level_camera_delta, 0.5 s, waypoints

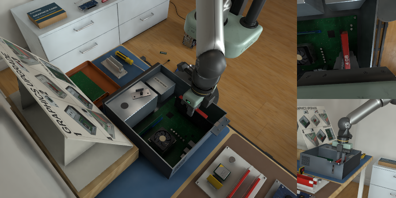R 183 631 413, 0 100 0, 71 0 70, 16. Camera 693, 4 81 59, 100 -5 0

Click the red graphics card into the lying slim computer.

R500497499499500499514
